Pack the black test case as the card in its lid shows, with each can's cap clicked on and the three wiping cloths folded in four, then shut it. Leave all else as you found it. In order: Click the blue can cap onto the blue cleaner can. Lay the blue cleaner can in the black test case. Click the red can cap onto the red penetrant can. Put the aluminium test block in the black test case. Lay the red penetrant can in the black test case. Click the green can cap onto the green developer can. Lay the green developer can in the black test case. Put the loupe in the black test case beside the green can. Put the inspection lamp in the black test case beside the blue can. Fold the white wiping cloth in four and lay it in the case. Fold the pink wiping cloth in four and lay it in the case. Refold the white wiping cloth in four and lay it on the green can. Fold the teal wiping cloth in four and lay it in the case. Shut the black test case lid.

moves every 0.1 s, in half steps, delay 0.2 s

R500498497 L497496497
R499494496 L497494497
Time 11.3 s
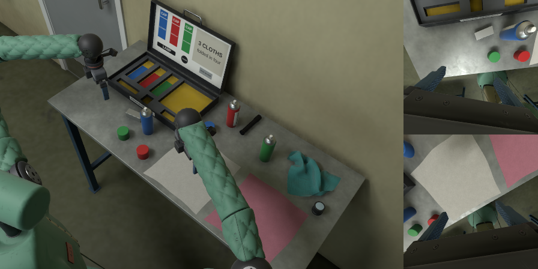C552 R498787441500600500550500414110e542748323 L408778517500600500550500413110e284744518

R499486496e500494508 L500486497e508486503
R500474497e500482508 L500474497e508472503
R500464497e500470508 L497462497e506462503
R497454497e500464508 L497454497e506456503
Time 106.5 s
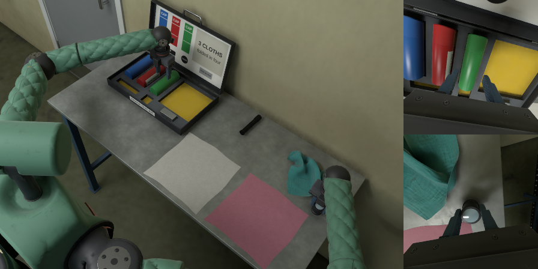C552 R624824415500600500577500436040e589741295 L467807569500600500578500437050e347762530

R497460500 L561488442
R497458497 L568488436
R496454498 L573486434
R494454500 L573486434e581502501
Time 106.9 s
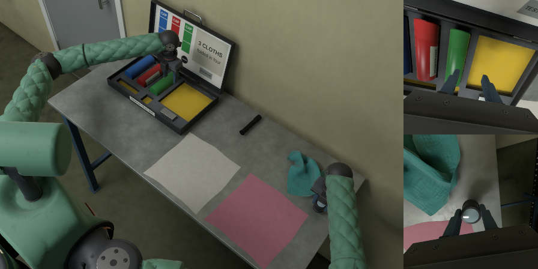C552 R624817415500600500577500436040e589738294 L478805559500600501578500437050e357763530

R489454500 L574484433
R484458498 L571484436
R476460498 L573486431
R469464499 L574488433
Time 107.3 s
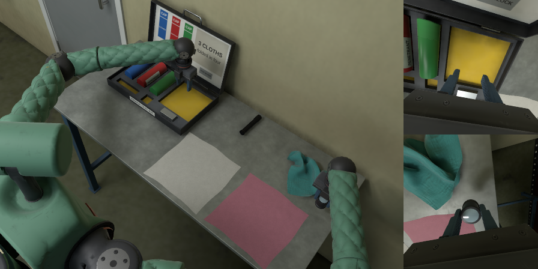C552 R623809415500600500577500436040e589736292 L494802545500600501578501437050e371763530

R465470498e501490507 L575488437e592504487
R461478496 L575490443e591498486
R458484496 L582494450499502499500
R456488497 L586498463
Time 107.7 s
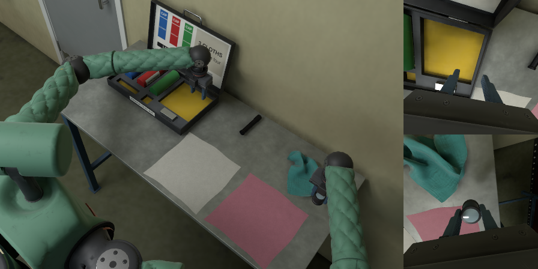C552 R617803415500600500577500437040e588734290 L511800532500600501578501437050e387763528

R456486497 L593502470500502500500
R456486497 L594506477500504500500
R455488496 L595506479e607492462
R456488497 L594506480
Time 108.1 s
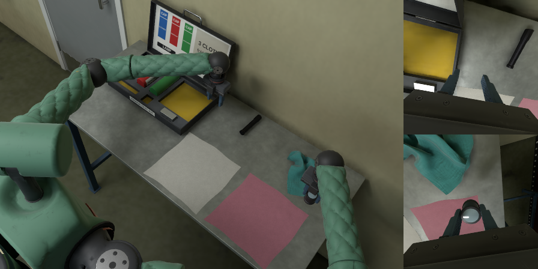C552 R608801414500600500577500436040e588734288 L530801524500600500577500436050e407763523

R456486497 L593504479501502499500
R455486496 L594508477501504499500
R458486496 L591514480
R458488496 L583526483500502497500
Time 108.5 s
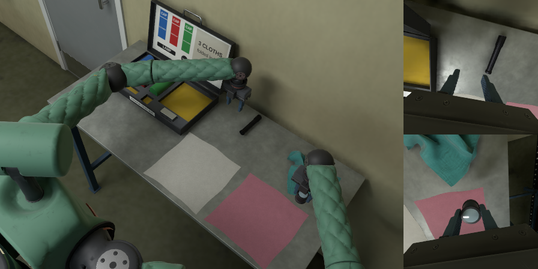C552 R600799413500600500577500436040e587734287 L551803520499600500576500435050e427761514

R461490496 L553546489
R465490498 L526560495e545520466
R470490501 L503556500
R479490501 L497536503
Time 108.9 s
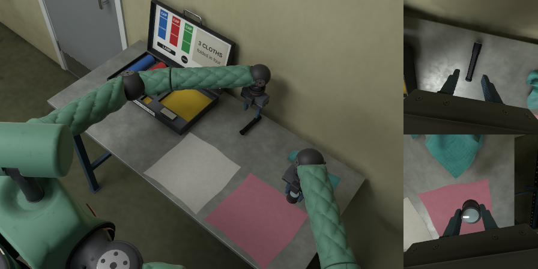C552 R592798412500600500577500436040e587734286 L566811516500600500575500434050e439763506

R487494498 L496520501
hold
hold
hold
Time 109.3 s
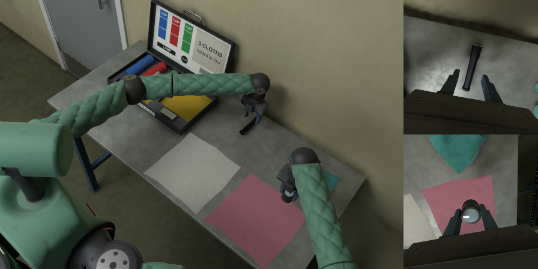C552 R588797412500600500577500436040e587734285 L566818517501600500575500434050e439766506

hold
hold
R496496501
R496496501
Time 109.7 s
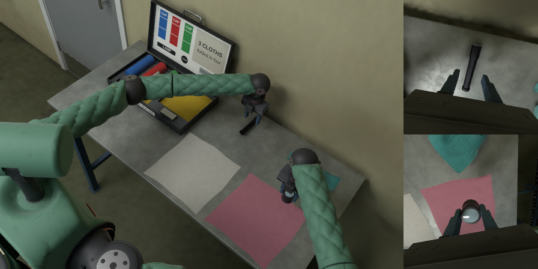C552 R589797412500600500577500436040e587734286 L566818517501600500575500434050e438766506

L496496498
hold
R497496500
hold
L497498500
L497502500
L497508500
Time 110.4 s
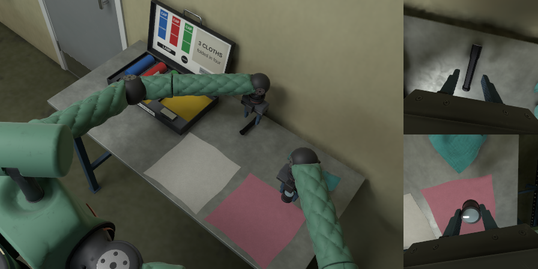C552 R588797413500600500577500436040e587734286 L566818517501600500575500434050e438766506

L497514500
L497518500
L496522498
L496522498501500501500
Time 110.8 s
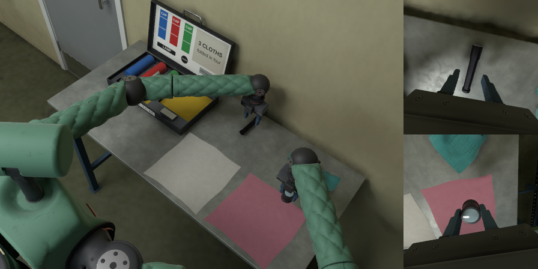C552 R588797413500600500577500436040e587734286 L566821517500600500575500434050e438767505

L497520500
L499516499
L499510499
L497504500
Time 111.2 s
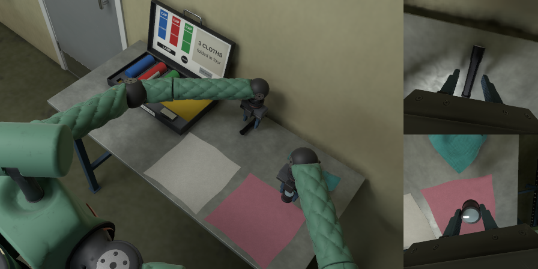C552 R588797413500600500577500436040e587734286 L566826517500600501575501434050e439770504

hold
hold
hold
hold
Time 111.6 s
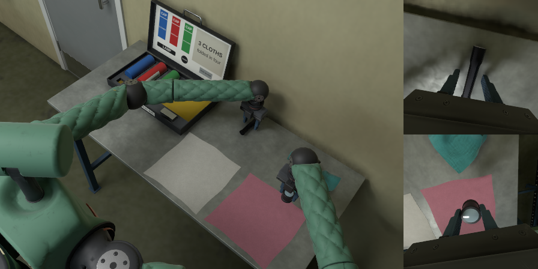C552 R588797413500600500577500436040e587734286 L566827517500600501575501434050e439770504

hold
L499496499
hold
L497496497
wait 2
L497496500500500500494
